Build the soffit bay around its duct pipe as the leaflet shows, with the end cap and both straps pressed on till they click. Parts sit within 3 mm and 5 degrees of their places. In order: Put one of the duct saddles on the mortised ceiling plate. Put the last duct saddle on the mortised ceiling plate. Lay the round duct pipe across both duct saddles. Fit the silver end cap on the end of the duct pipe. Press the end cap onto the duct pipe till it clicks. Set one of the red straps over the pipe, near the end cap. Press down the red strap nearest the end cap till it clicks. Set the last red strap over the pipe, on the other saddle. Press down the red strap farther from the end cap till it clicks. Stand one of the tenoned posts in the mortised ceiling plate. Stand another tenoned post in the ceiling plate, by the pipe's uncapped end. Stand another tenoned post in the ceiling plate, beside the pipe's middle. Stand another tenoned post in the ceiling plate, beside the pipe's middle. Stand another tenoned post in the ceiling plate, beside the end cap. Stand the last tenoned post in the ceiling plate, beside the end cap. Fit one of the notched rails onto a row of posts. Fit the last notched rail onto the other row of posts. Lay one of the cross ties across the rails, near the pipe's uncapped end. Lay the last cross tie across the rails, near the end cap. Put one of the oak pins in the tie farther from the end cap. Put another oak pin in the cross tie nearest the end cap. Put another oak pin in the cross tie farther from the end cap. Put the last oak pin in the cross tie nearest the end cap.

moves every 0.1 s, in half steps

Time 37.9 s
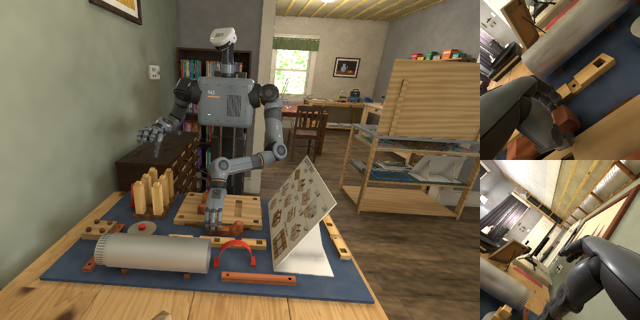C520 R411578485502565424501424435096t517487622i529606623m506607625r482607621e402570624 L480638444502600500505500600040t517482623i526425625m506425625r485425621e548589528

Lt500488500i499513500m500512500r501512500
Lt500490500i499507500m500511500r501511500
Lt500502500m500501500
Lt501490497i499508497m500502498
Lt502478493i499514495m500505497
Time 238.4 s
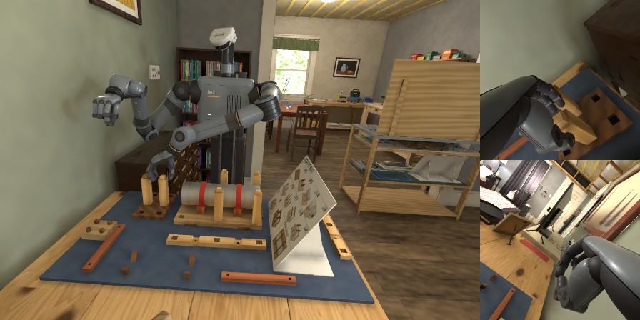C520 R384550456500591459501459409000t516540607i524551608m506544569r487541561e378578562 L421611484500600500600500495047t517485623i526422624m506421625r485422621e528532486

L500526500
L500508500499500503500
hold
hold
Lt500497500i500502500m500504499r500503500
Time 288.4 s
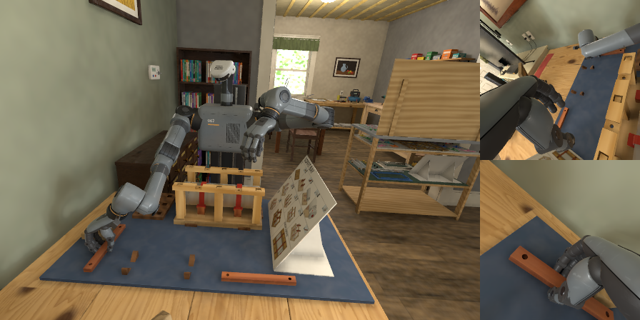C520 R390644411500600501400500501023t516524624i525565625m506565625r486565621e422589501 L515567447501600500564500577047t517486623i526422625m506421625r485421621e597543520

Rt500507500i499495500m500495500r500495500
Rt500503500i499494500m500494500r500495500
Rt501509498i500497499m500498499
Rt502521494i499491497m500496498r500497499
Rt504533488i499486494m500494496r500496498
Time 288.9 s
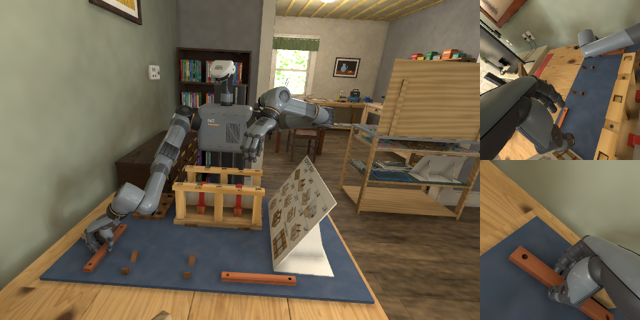C520 R390644411500600501400500501019t517526624i525562625m506562625r486561621e422589501 L515567447501600500564500577047t517486623i526422625m506421625r485421621e597543520

R499502503t504534486i499484493m500492496r500495498
R499488503t504534487i499482493m500490496
R498466501 L498500501
R500432500
R500408500t503533487
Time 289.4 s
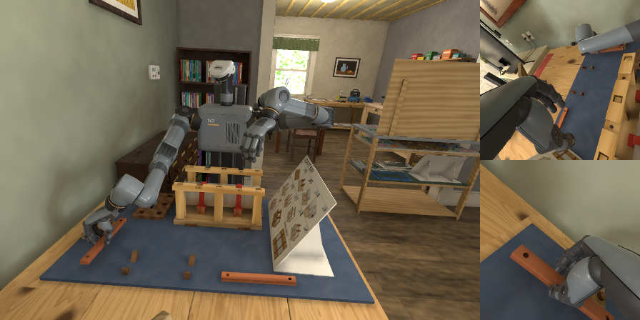C520 R389635411500600501400500501018t517528624i525562625m506562625r486561621e420590501 L514567446501600500564500577047t517486623i526422625m506421625r485421621e597543520

R501394502500498500500
R503388503500494500500
R511398510503478501500
R521410519503460501500
R526436526505448502500
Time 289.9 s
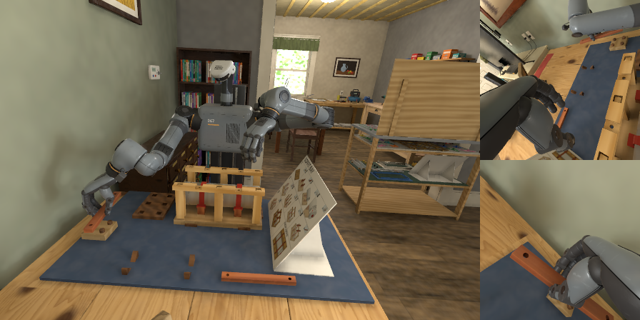C520 R393608414499600501402499480018t517528624i525562625m506562625r486561621e414590502 L515567446501600500564500577047t517486623i526422625m506421625r485421621e597543520

R529456527505444502500e464538533
R532476528505442502500
R532484528503440503500
R531488526503440503500
R531490526505442502500
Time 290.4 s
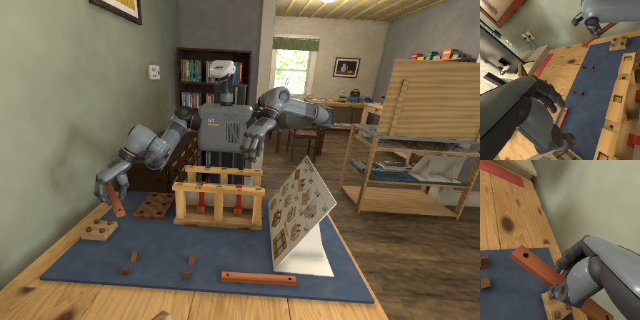C520 R401602421494600503427498432018t517528624i525562625m506562625r486561621e406600511 L515567447501600500564500577047t517486623i526422625m506421625r485421621e597543520

R532492528504442500500
R532494528504442500500
R532492528505442502500
R532492528505442502500
R531492526503444503500e478508520
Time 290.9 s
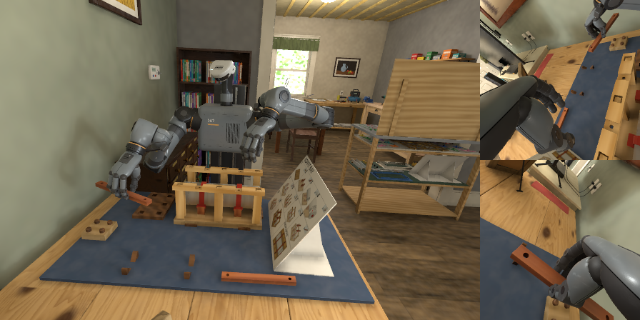C520 R409600428490599504473501404018t517528624i525562625m506562625r486561621e401606518 L515567447501600500564500577047t517486623i526422625m506421625r485421621e597543520

R531492526503442501500
R532492528504442500500
R532492528504442500500
R531490526505442502500
R530490524505442502500
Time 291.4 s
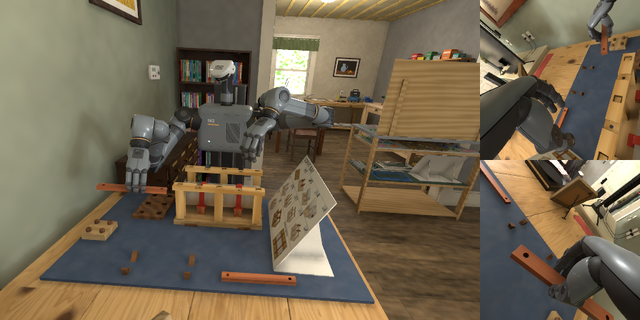C520 R418598435487599501527504404018t517528624i525562625m506562625r486561621e397607522 L515567447501600500564500577047t517486623i526422625m506421625r485421621e597543520

R530488524506442499500
R529486522506442499500
R530484520506442499500e471472493
R532482519506442499500e447454494
R529480518506444498500e447444492
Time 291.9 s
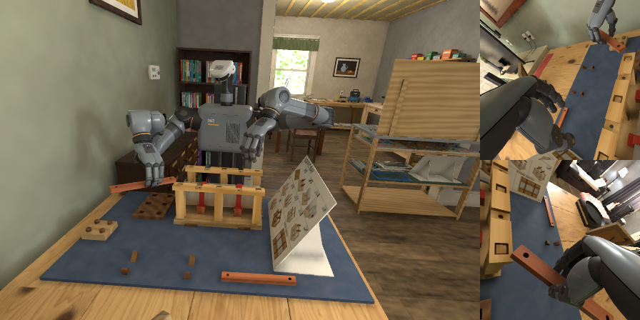C520 R426594441487599498573509432018t517528624i525562625m506562625r486561621e390601520 L515567447501600500564500577047t517486623i526422625m506421625r485421621e597543520

R529478516507444497500e461442486
R532474513509442496500e467434479
R532470508509442496500e479432472
R529464503511444495500e491424465
R530456498513444494500e502416460
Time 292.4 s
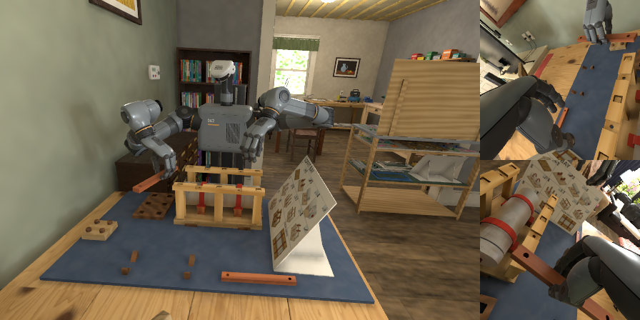C520 R435586444490600500598510481018t517528624i525562625m506562625r486561621e383584514 L515567447501600500564500577047t517486623i526422625m506421625r485421621e597543520

R538450497514444492500e513406455
R550448500515448489500e525410457
R566456517512458488500e523428468
R585470535510470487500e523470482
R592488552505486487500t502532488e514506492
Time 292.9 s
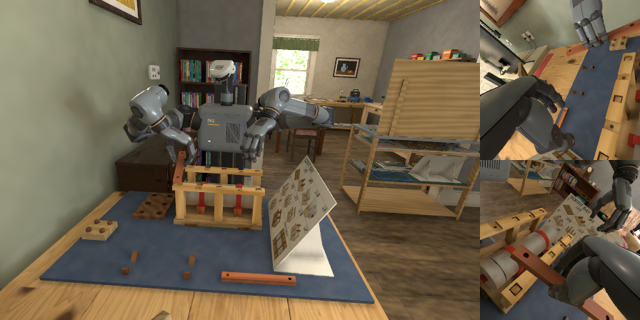C520 R453575449499600509598500520018t517528624i525562625m506562625r486561621e389565505 L515567447501600500564500577047t517486623i526422625m506421625r485421621e597543520

R592502563501498487500
R588512567499508487500
R586518568497514488500
R587522569497516488500e497548514
R587522569497516488500
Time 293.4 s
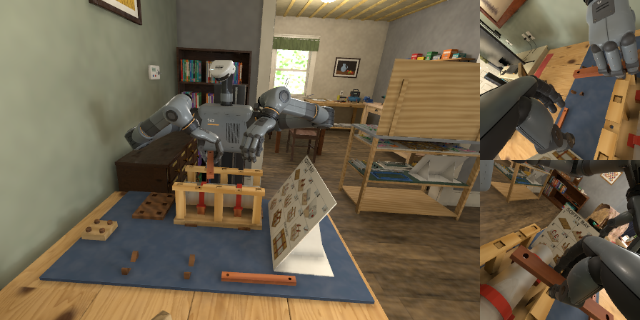C520 R477579466509599506599490512018t516528624i525562625m506562625r486561621e388574507 L515567447501600500564500577047t517486623i526422625m506421625r485421621e597543520

R587522569497518488500
R584524568496518491500
R580530565496516491500
R573538558498514490500
R560550548498512490500
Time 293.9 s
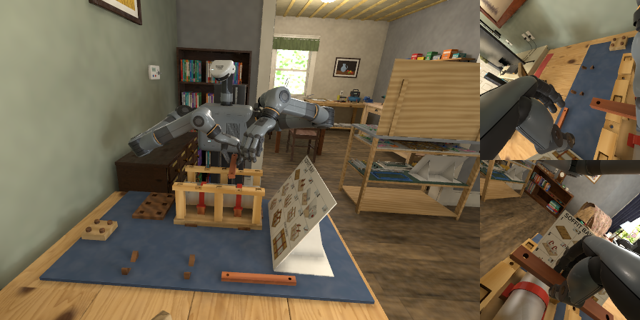C520 R499588483518598502598482498018t516528624i525562625m506562625r486561621e390582509 L515567447501600500564500577047t517486623i526422625m506421625r485421621e597543520

R544558536497510493500
R527556523
R511542510
R503524503
hold
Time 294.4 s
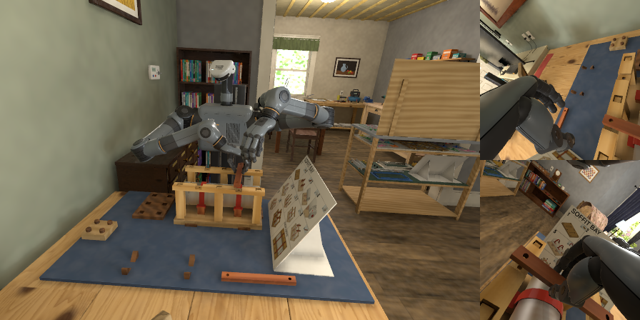C520 R504599487520598500598480495018t516528624i525562625m506562625r486561621e391589512 L515567447501600500564500577047t517486623i526422625m506421625r485421621e597543520

hold
hold
R501502497499500498500
R503506497499498498500
R505508496499496498500
R505508496497496497500
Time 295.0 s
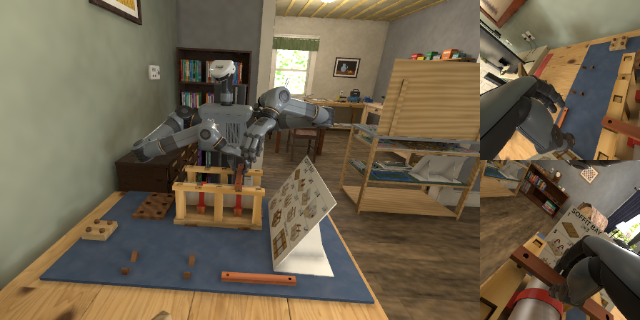C520 R504600487521598500598479497018t516528624i525562625m506562625r486561621e391590512 L515567447501600500564500577047t517486623i526422625m506421625r485421621e597543520

R501510497
R500512500500498500500
R496508502501500502500
R494504501501500506500
R497502499501500517500
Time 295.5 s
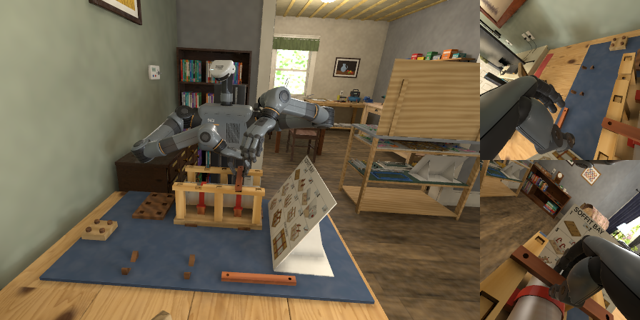C520 R504602486520598499598480498018t516528624i525562625m506562625r486561621e391590512 L515567447501600500564500577047t517486623i526422625m506421625r485421621e597543520

R504502498500500526500
R509504501500500526500
R509506501502500519500
R504506500500500511500
R502504499
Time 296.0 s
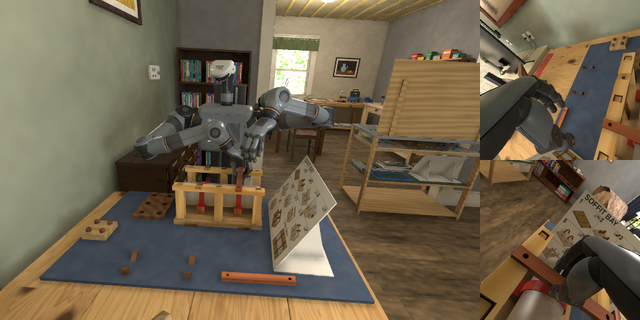C520 R505604486502600500600498498018t516528624i525562625m506562625r486561621e398584505 L515567447501600500564500577047t517486623i526422625m506421625r485421621e597543520

hold
R503502501
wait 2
Rt503525492i499486495m500493497r500495498
Rt501509498i500495499m500497499r500498499
Rt500499500i500501500m500501500r500501500
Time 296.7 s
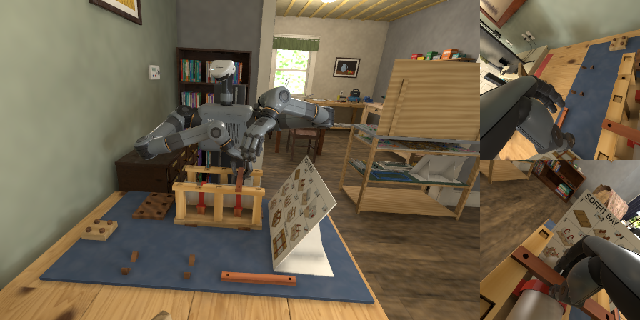C520 R505604486501600500600499498018t516527624i525562625m506562625r486561621e398584505 L514567447501600500564500577047t517486623i526422625m506421625r485421621e597543520

Rt500499500i500501500r500502500
Rt500499500i500502500m500502500r500502500
Rt500499500i500502500m500503500r500503500
Rt500496500i501506500m500506500r499507500
Rt500493499i501509500m500509500r499510500
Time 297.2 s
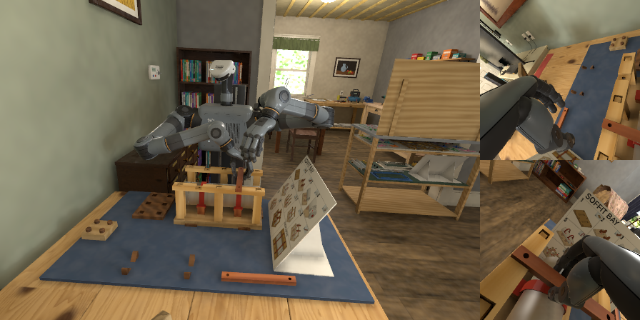C520 R505604486501600500600499498026t516524624i525566625m506566625r486566621e398584505 L515567447501600500564500577047t517486623i526422625m506421625r485421621e597543520

Rt501496500i501507500r499507500
hold
Rt500501500
hold
R498498501
R498488501
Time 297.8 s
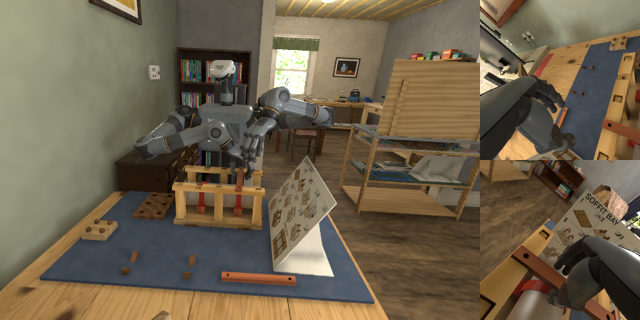C520 R505604486501600500600499498036t516520624i526573625m506573625r485573621e398584505 L515567447501600500564500577047t517486623i526422625m506421625r485421621e597543520

R500476500
R500458500
R500442500
R500434500
R500436500
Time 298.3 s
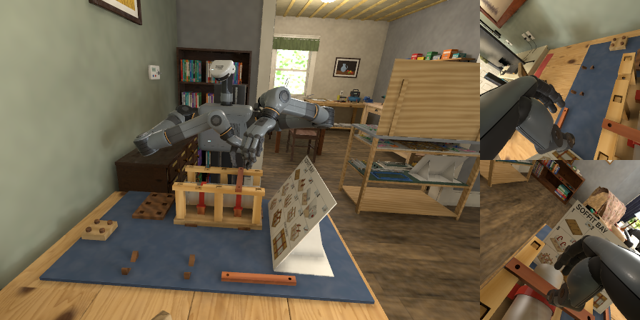C520 R505590486502600500600498498036t516520624i526573625m506573625r485573621e399579502 L515567447501600500564500577047t517486623i526422625m506421625r485421621e597543520

R501450502
R501466502
R500484500
hold
hold
R500496500 L500496500
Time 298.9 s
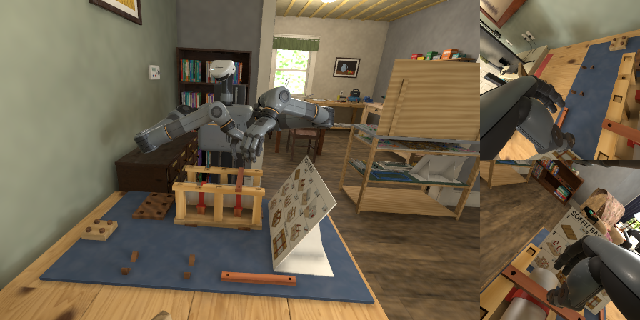C520 R505584486502600500600498498036t516520624i526573625m506573625r485573621e401575500 L515567447501600500564500577047t517486623i526422625m506421625r485421621e597543520

R500482500e500482500 L500482500e500484500
R500466500e500464500 L500464500e500466500
R498452501e500454500 L501452502e500456500
R498448501e501452497 L499448503e500454500
R500452500e501456497 L498454501e500458500
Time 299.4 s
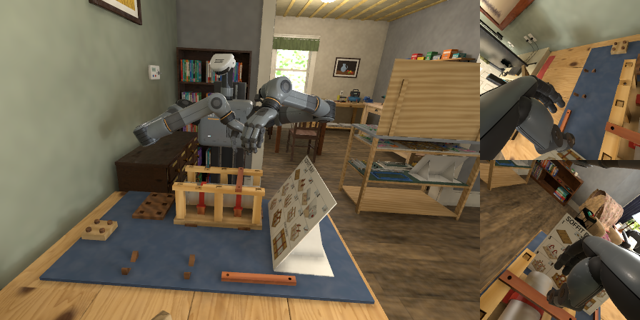C520 R505574486502600500600498498036t516520624i526573625m506573625r485573621e401565500 L515557447501600499564500577047t517486623i526422625m506421625r485421621e597534520

R500460500e502462499 L500462500e500462500
R500466500e500464500 L500466500e500462500
R501476502e499468503 L500474500e503466501
hold
hold
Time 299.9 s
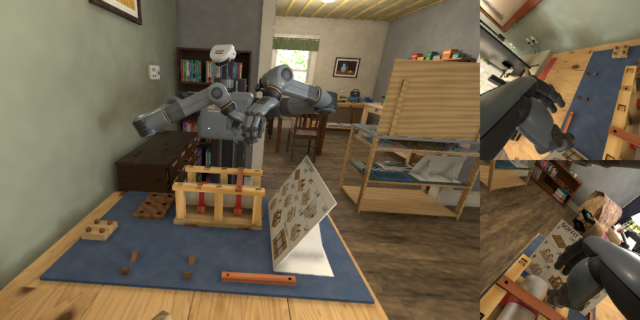C520 R505567486502600500600498498036t516520624i526573625m506573625r485573621e401557500 L514549447501600499564500577047t517486623i526422625m506421625r485421621e597526520

hold
hold
hold
L499488492500498500500t500495500i500504500m500505500r500505500
L499480477502492499500t500496500i500503500m500501500
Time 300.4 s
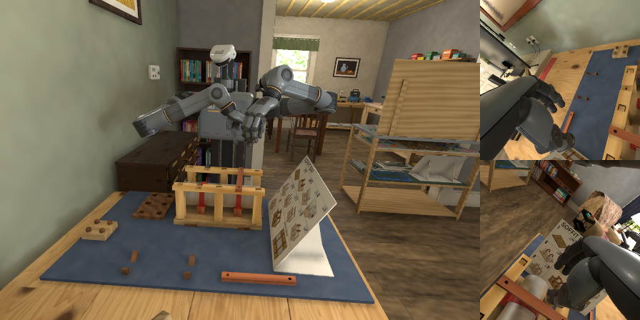C520 R505567486501600500600499498036t516520624i526573625m506573625r485573621e401557500 L515549446501600500564500577046t517485623i526423625m506422625r485422621e597526519

L498484451506484499500t501487498i499508498m500504499
L495494424511476500500t501500500i500502499m500501500
L494504405515470500500t500494499i500505499m500504499
L493512394515468500500t499504501i500498501m500501501
L495518391515466500500
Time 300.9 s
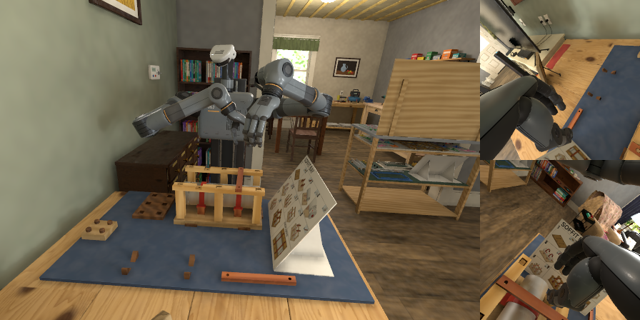C520 R505567486501600500600499498036t516520624i526573625m506573625r485573621e401557500 L514548425499599511545491589033t517477623i526429624m506427624r485426621e584528504

L497522392513466499500t500503501e417494440
L499534396511466500500
L503546401508468499500i500499500
L507566414504472498500
L510580428499476498500
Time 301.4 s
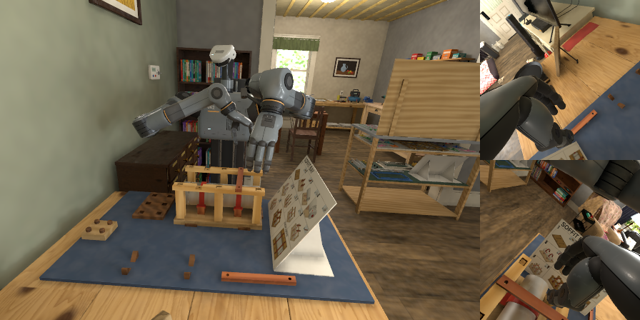C520 R505567486501600500600499498036t516520624i526573625m506573625r485573621e401557500 L514558399495598521518480596038t517480624i526426625m506426625r485426621e562529490

L514594446497482497500
L516600461495488498500
L518606475492492497500
L518608486489494496500e522542506
L520610491488496497500
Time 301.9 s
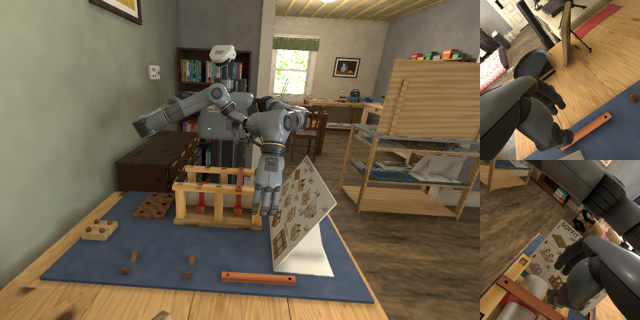C520 R505567486502600500600498498036t516520624i526573625m506573625r485573621e401558500 L518585389496599516506484599038t517480624i526426625m506426625r485426621e559540488

L520608496488498498500
L519608498490500498500
L519608498489500496500
L517608499489500496500
L517606499489498496500
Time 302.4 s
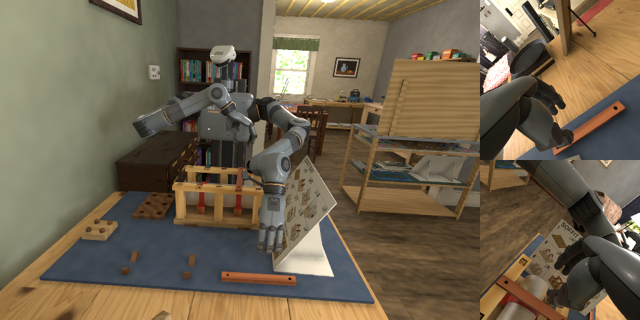C520 R505567486502600500600498498036t516520624i526573625m506573625r485573621e401558500 L523614388499600507505493600038t517480624i526426625m506426625r485426621e563554491

L516600497490498498500e491544510
L516592497490500498500e489540509
L511570500490500498500e492530506
L507548501e493522505
L504520498e493514503
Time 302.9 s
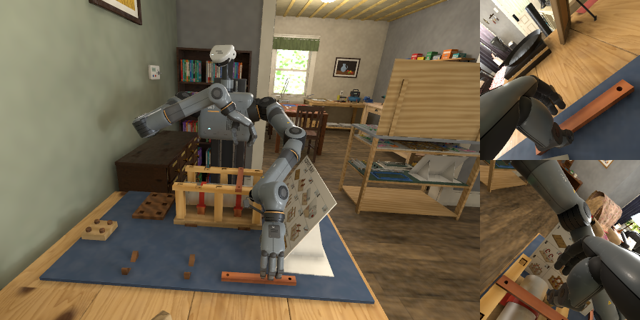C520 R505567486502600500600498498036t516520624i526573625m506573625r485573621e401557500 L527635387501600500505500600038t517480624i526426625m506426625r485426621e560563493

hold
L500500500
hold
L500502500
L502512499
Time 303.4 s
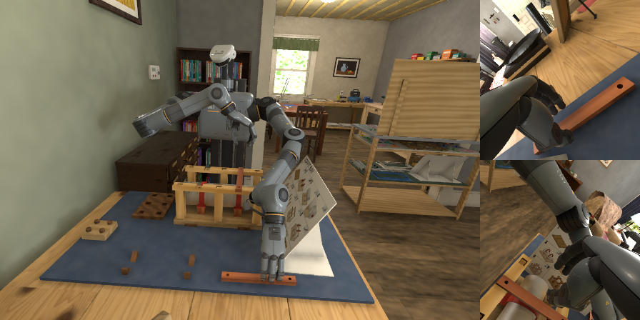C520 R505567486502600500600498498036t516520624i526573625m506573625r485573621e401557500 L527637387501600499505500600038t517480624i526426625m506426625r485426621e559565493

L506526498502498499500
L504534498
L502532499
L500520500
hold
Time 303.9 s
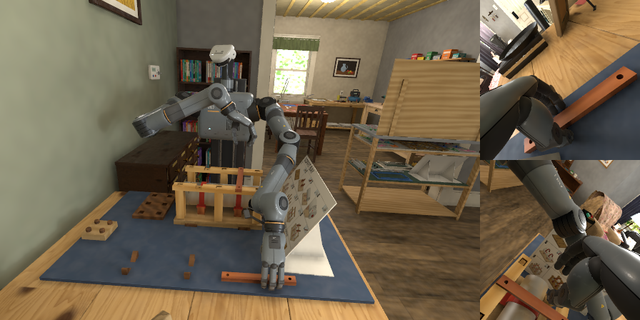C520 R505567486502600500600498498036t516520624i526573625m506573625r485573621e401557500 L528643387501600500504500600038t517480624i526426625m506426625r485426621e555568493

Lm500499500
hold
R497498499 Lt500496500i500503500m500504500r500503500
R489490496499502498500 Lt500494500i500505500m500505500r500505500
R478484490499504494500 Li499505500m500506500r500506500
R454484479497506484500 Lt500495500i499506500m500506500r500506500
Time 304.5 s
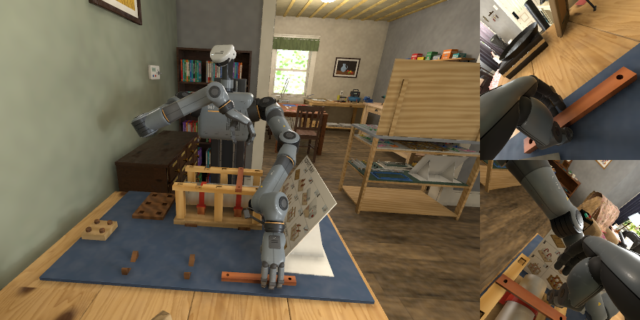C520 R503565485504600499600496497036t516520624i526573625m506573625r485573621e399558501 L528643387501600500504500600029t517476624i526430625m506431625r485430621e554568493

R430486469494510476500 Lt500495500i499506500m500506500r501506500
R412490462494512472500 Lt500495500i499506500m500506500r501506500
R403494457494514470500 Lt500495500i499506500m500506500r501506500
R400500454493514468500 Lt500499499i499506499m500500499r500503500
R400502454493514468500 L500500500t501487496i499506498m500504498r500503499
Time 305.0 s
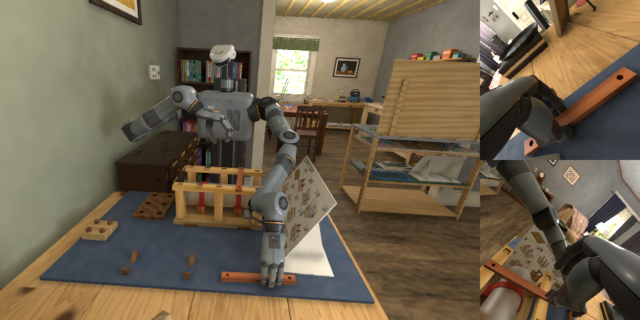C520 R481562475529595491594470487036t516520624i526573625m506573625r485573621e378569520 L528643387501600500504500600021t517474624i525437625m506437625r486438622e554568493

R400504454495514467500 L500486500t503475492i499511496m500507497r500504498
R400506454495516467500 L498468501t504466487i499516494m500509497r500505498
R403506457493516468500 L483442505498502501500i499517493m500509496
R406506458493514468500 L464426511499504498500r500504499
R408508459494512470500 L452414514499504498500e524458494
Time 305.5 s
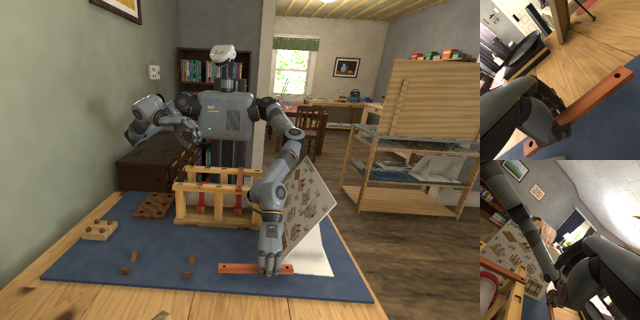C520 R455563462555581479578442478036t516520624i526573625m506573625r485573621e371582543 L524633388502600500505500600018t517472624i525437625m506438624r486439621e560564493

R413512459494512472500 L445410515500504500500e515456489
R421516462495512474500 L444410516502506499500e510456493
R431520467494512476500 L442410516502506499500
R450522476496508485500 L443410520500508500500
R470520487498504490500 L444412526500510500500
